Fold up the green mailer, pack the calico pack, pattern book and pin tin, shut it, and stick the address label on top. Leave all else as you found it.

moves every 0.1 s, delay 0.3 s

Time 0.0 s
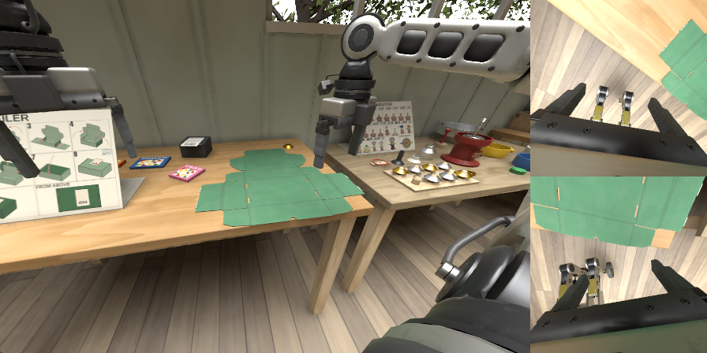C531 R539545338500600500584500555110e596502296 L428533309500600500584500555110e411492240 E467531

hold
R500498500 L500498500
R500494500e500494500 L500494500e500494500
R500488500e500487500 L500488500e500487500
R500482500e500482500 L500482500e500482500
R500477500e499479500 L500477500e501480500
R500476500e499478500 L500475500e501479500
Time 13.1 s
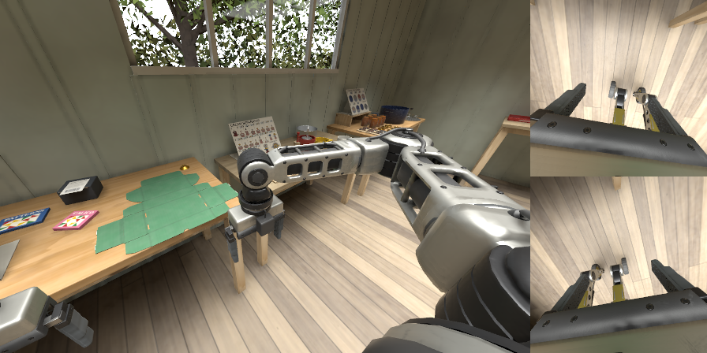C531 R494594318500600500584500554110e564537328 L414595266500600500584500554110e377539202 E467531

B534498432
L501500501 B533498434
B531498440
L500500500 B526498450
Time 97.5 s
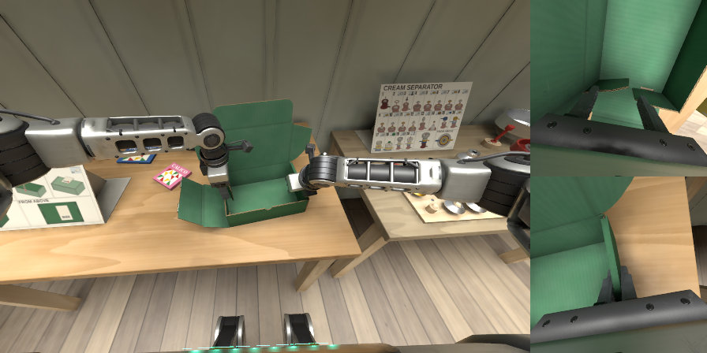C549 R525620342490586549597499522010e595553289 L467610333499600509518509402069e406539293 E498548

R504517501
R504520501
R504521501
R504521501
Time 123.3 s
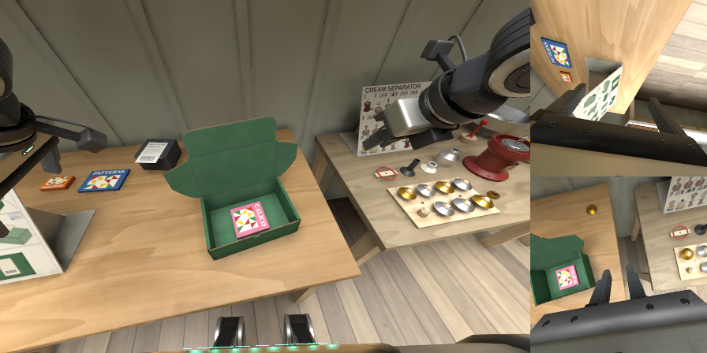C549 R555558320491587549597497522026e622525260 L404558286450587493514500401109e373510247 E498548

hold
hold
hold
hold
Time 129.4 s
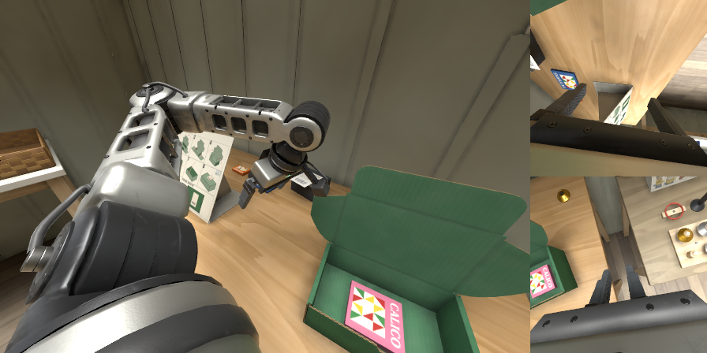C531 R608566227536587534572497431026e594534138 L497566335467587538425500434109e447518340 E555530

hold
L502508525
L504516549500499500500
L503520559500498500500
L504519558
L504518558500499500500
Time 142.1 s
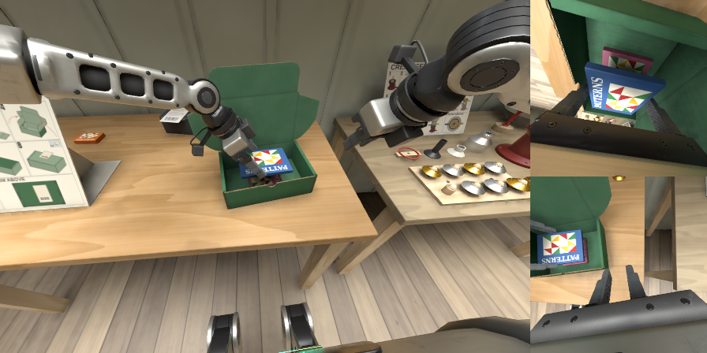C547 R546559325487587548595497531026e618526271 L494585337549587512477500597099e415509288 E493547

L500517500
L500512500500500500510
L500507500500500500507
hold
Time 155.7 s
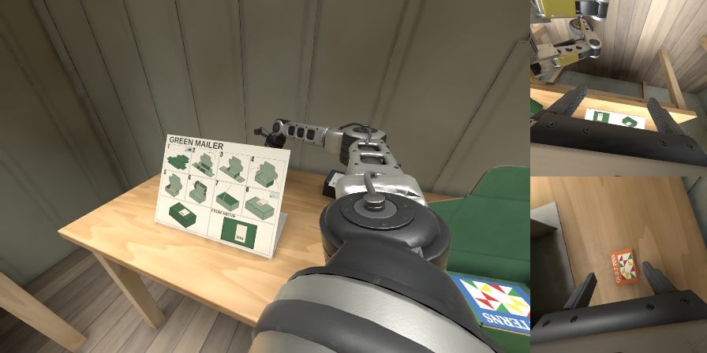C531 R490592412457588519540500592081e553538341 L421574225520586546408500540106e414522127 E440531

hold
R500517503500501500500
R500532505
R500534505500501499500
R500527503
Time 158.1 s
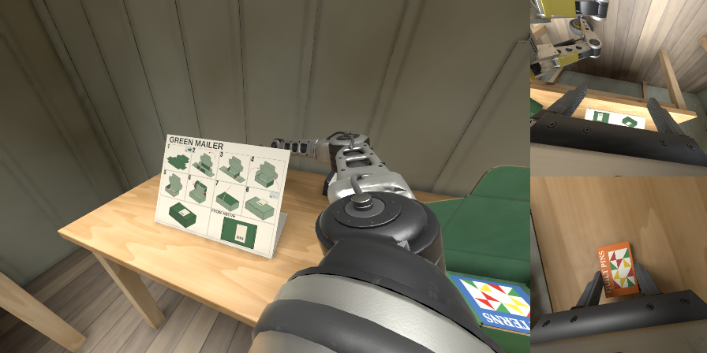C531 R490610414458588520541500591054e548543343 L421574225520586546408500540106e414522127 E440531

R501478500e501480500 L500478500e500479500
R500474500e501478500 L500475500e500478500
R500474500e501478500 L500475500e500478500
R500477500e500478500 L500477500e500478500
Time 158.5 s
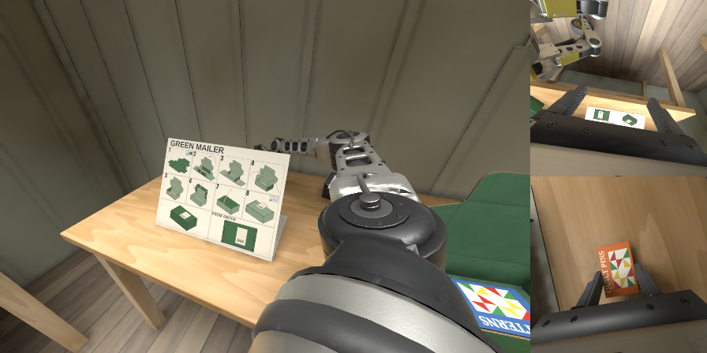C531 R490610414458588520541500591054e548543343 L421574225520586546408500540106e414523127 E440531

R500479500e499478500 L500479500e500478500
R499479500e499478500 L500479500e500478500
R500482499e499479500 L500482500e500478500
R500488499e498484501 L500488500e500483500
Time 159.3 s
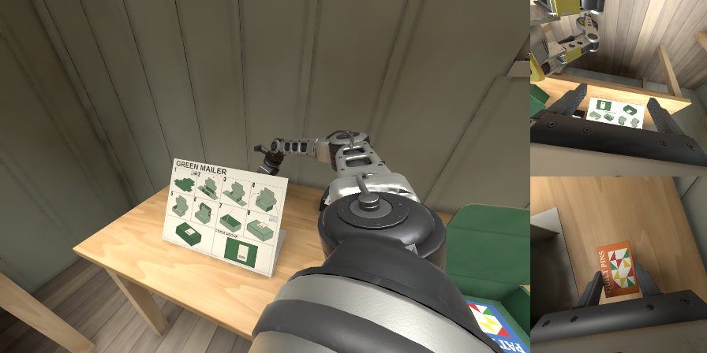C531 R490610414458589519541500591054e548542343 L421574225520586546408500540106e414522128 E440531

hold
R492476492500501500500 L500500500
R484452483500502500500
R482441479500502500500
R482442480
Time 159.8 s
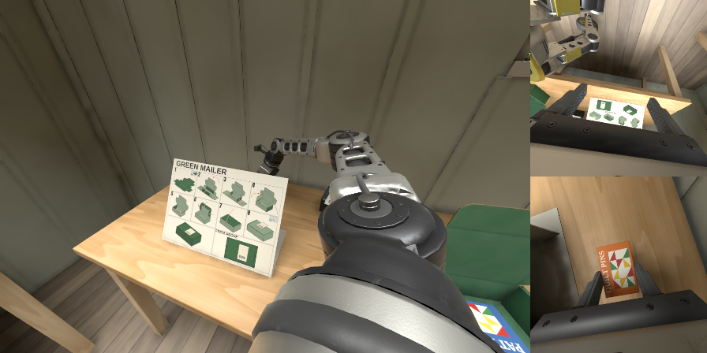C531 R490610414458588519541500591054e548542343 L421574225520586546408500540106e414522128 E440531

R482443481499501500500
R482444480499502500500
R481443479
R481443479500501500500
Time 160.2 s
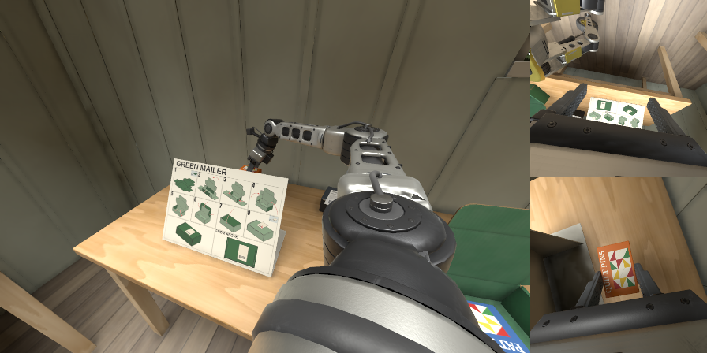C531 R482587406458588521544499590054e554537341 L421574225520586546408500540106e414522128 E440531

R480445477500502500500
R480449473
R479461463500501500500e488492503
R478474453500501500500e492492502
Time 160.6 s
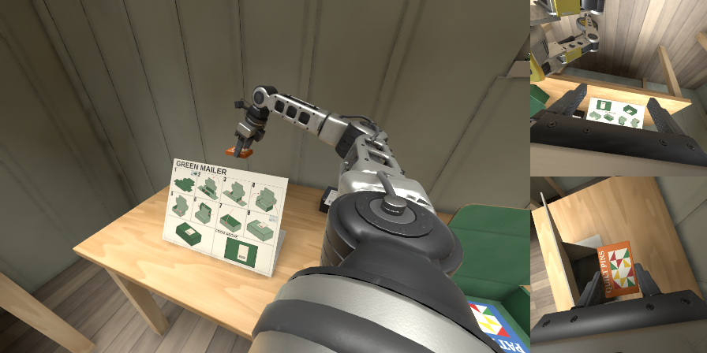C531 R475562397459588521546500589054e551535342 L421574225520587546408500540106e414522128 E440531

R478491446
R480505442
R482513441499500500500
R482514441
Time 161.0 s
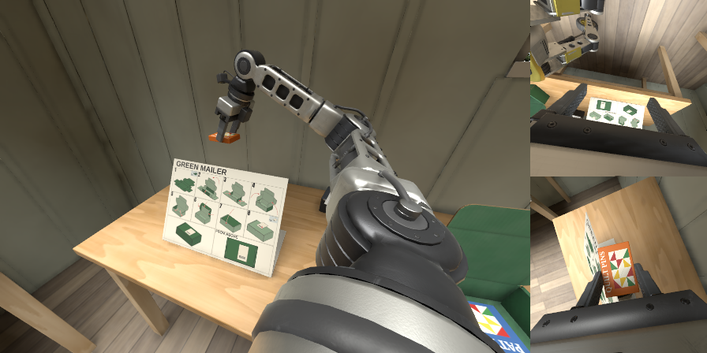C531 R465545381459588523548499588054e545532344 L421574225520587546408500540106e414522128 E440531

R481515441499500500500
R481515440
R482515440499500500500e476495505
R482515441
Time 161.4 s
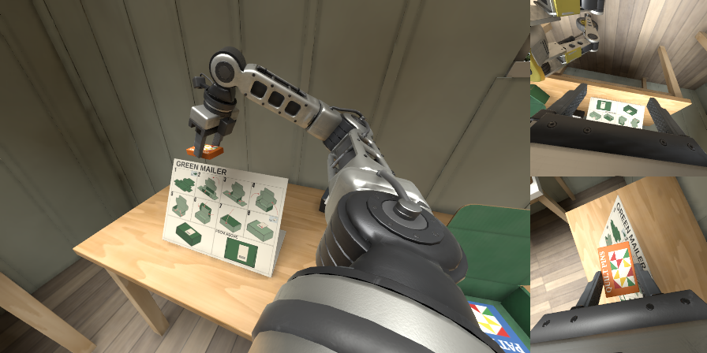C531 R457548356459588524549499587054e544533345 L421574225520587546408500540106e414522128 E440531

R482514441499501500500
R482514441
R481514441
R483513445e445493492
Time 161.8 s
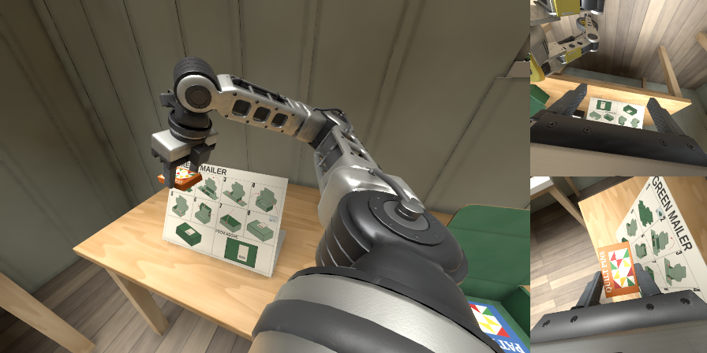C531 R449554330459588524550499587054e532531347 L421574225520587546408500540106e414522128 E440531

R490508466
R497502489
hold
hold
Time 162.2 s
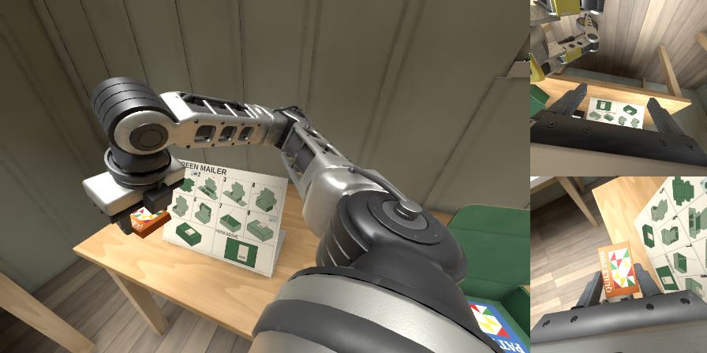C531 R441560305460588524550500586054e509529346 L421574225520587546408500540106e414522128 E440531

hold
hold
B496500500
B484500500
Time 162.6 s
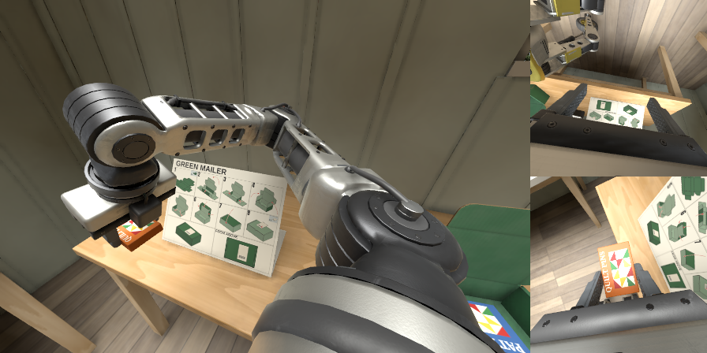C531 R440561302459588523550500587054e506528345 L421574225520587546408500540106e414522127 E440531

B469500500
B456500500
B448500500
B445500500
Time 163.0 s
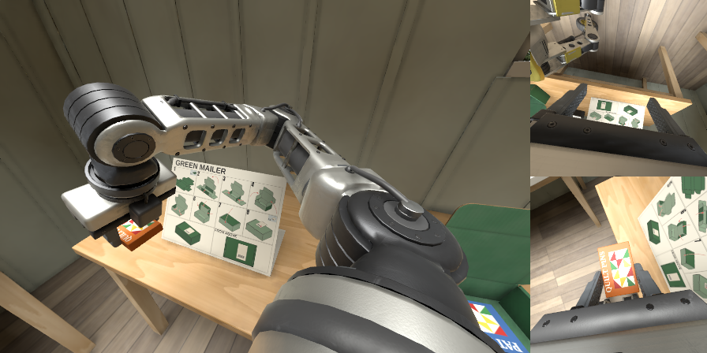C531 R441561302460589523550500586054e507528344 L421574225520586546408500540106e415522127 E440531

B447500500
B455500500
B468500501
B484500501
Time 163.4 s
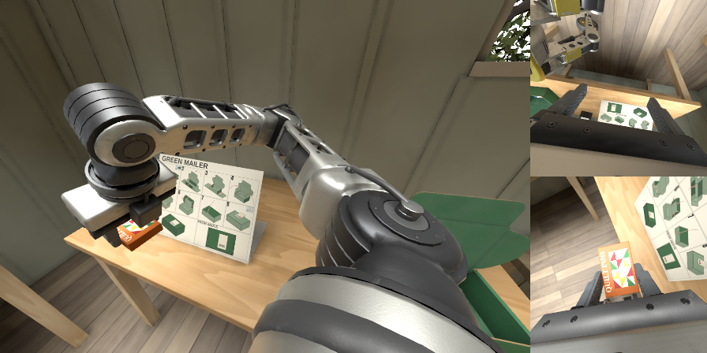C531 R440561302459588523550500586054e506528345 L421574225520586546408500540106e414522128 E440531

B494500497
B491500488
B480500476
B468501465
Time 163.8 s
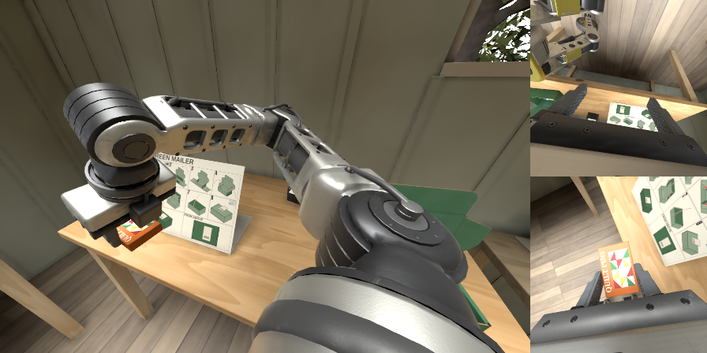C531 R440561302459588523550500587054e505528345 L421574225520586546408500540106e413522128 E440531

R503499499 B458502455
B450502447
R501499500 L501500500 B444503439
B439504433
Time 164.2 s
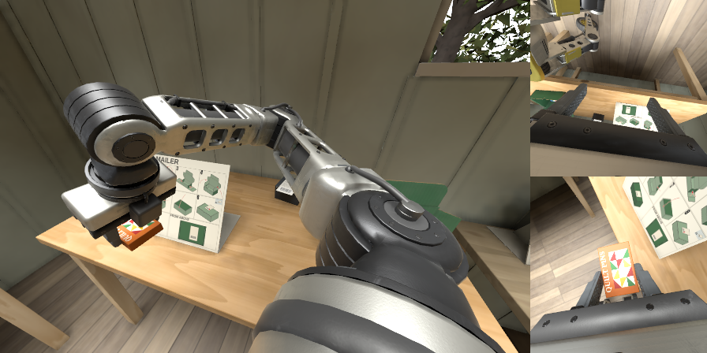C531 R440561302460588523550500586054e506528345 L421574225520586546408500540106e414522127 E440531

R501499500 B435504429
B434504427
L500499500 B434505427
R500500500500501500500 B436505429
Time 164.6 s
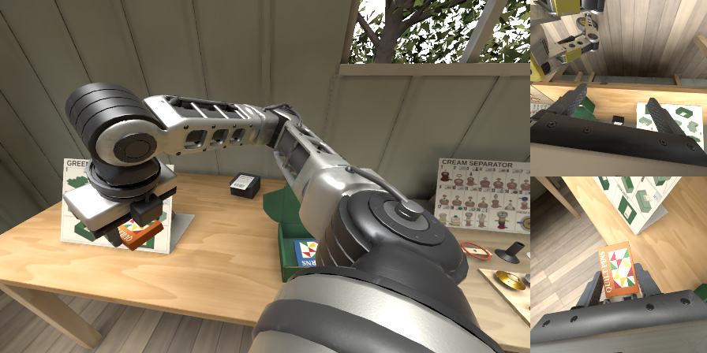C531 R441561302459588523550500586054e506528345 L421574225520587546408500540106e414522127 E440531

B439504432
B444503438
R499500500 B450503445
B458502454
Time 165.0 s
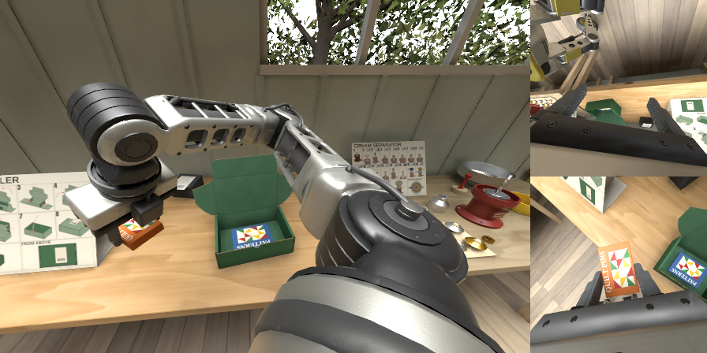C531 R441561302459588523551501586054e506528345 L421574225520587546408500540106e414522128 E440531

R498500499 B467501463
L499501500 B477500474
B488500486
R498501500500499500500 L499501499
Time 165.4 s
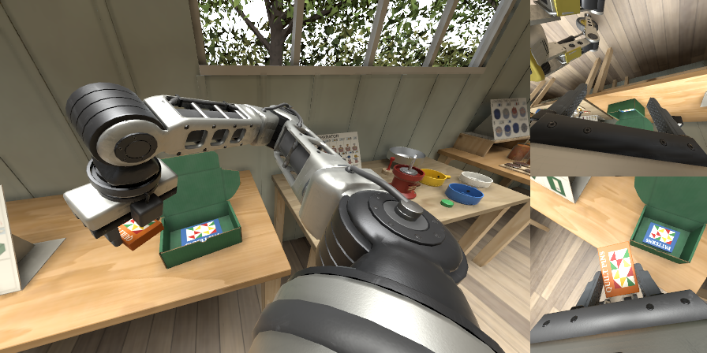C531 R441561302459588524551500586054e506528345 L421574225520587546408500540106e413522128 E440531

hold
hold
hold
hold
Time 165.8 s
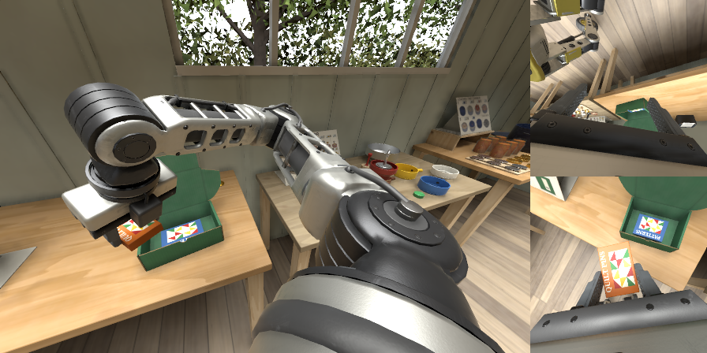C531 R440561302459588523550500586054e506528345 L421574225520587546408500540106e414522128 E440531

hold
hold
B504500494
B510500481
B518500466
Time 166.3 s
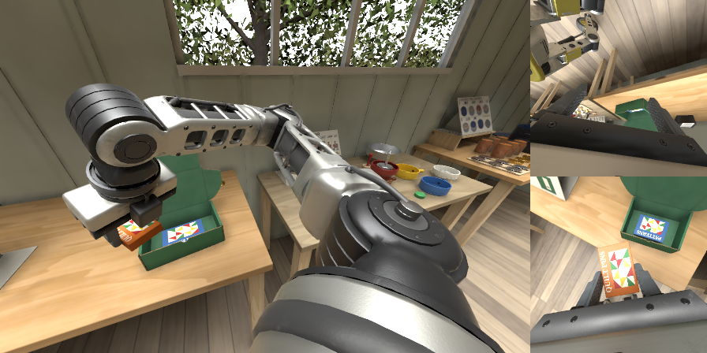C531 R440561302459588523550500587054e506528345 L421574225520586546408500540106e414522127 E440531

B525499454
R500500501 B531498443
L500500502 B535498435
L500500502 B537498429
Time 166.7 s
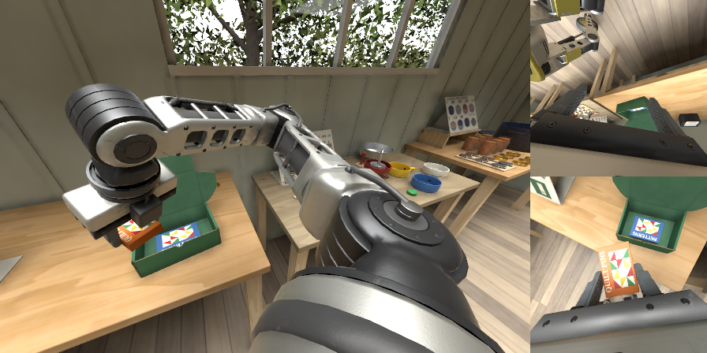C531 R440561302459588523550500587054e506528345 L421574225520586546408500540106e414522128 E440531

R501500501 B538497427
B538497428
B536498432
B533498438
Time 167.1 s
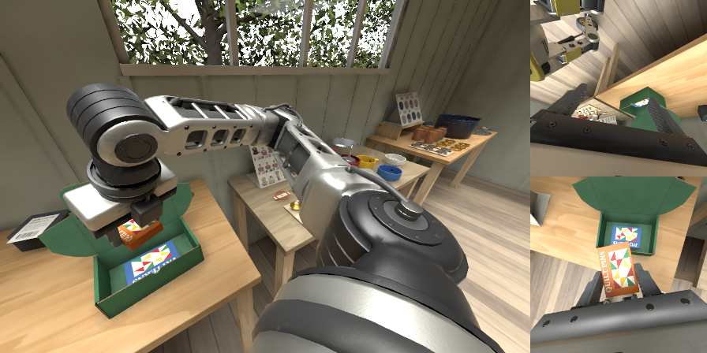C531 R441561302459588523550500587054e507528345 L421574225520586546408500540106e414522128 E440531

R500500499 B528498447
B522499459
R500500499 B514500473
R500499498 L501500498 B506500487
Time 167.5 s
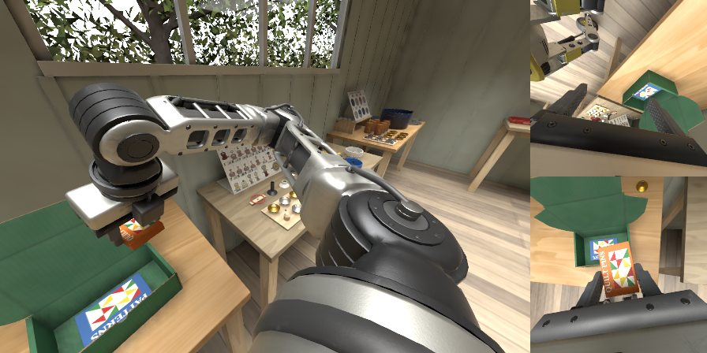C531 R441561303459588523550500587054e507528345 L421574225520587546408500540106e414522128 E440531

R500499498
hold
hold
L499500500
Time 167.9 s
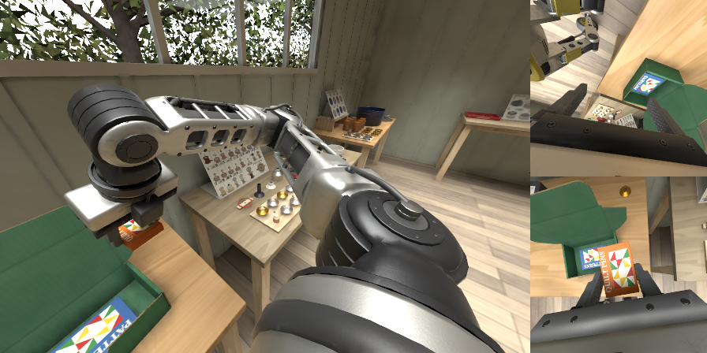C531 R441561302459588523550500587054e507528345 L421574225520587546408500540106e414522128 E440531

hold
hold
hold
E511503
E536510
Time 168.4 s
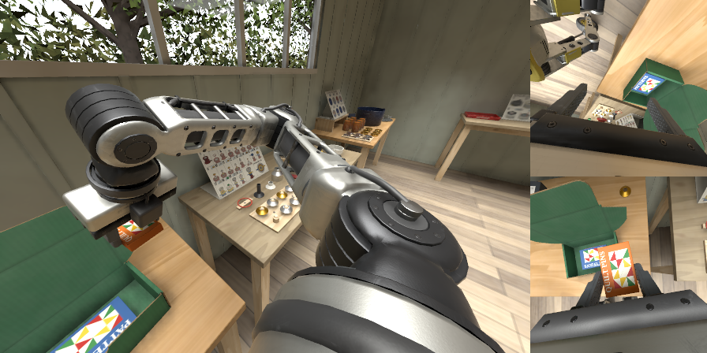C531 R440561302459588523550500587054e506528345 L421574225520586546408500540106e414522128 E440531

E569521
E601531
E625539
E636542
E633541
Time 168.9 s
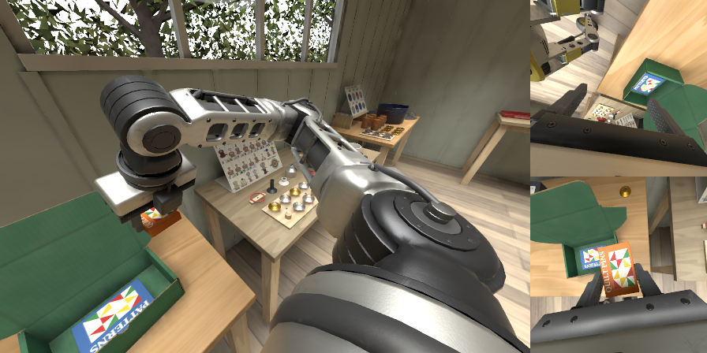C533 R451560309462588528561500580054e521527343 L422573235526586543414500551106e402521139 E447533

E617536
E587527
E551516
hold
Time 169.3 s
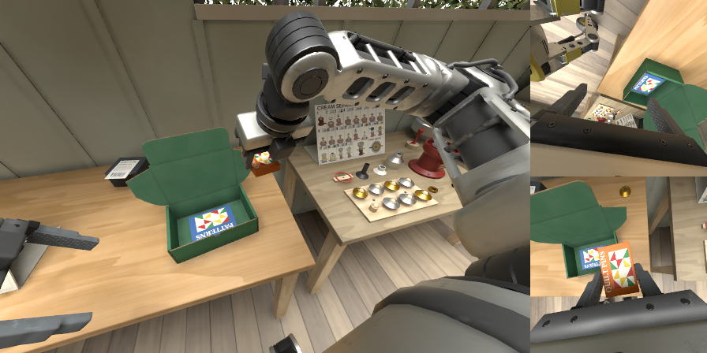C543 R503556323483588544593500536054e581523314 L439569275545586523454500589106e372517204 E479543

hold
hold
hold
hold
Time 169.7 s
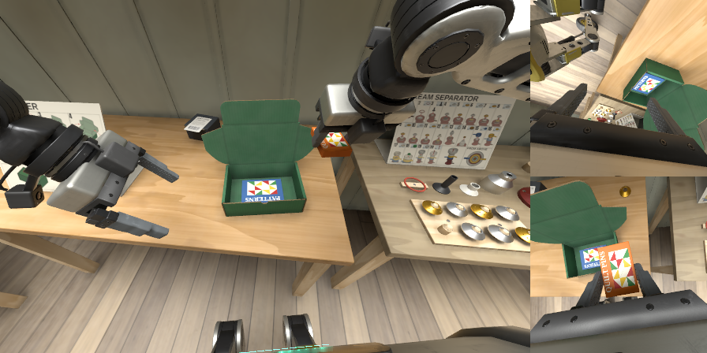C548 R531553318497588547600500506054e603521287 L456567291549586509482500598106e371515243 E496548

hold
R486518508
R472537516
R466545519
R467544519
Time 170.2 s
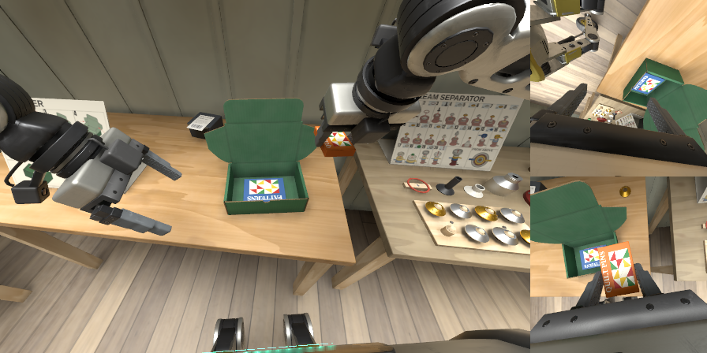C548 R531554318497588547600501505054e604521286 L456567291549586508483500599106e371514244 E497548

R470541517
R473537515e475516513
R475533514500501500500
R477530513
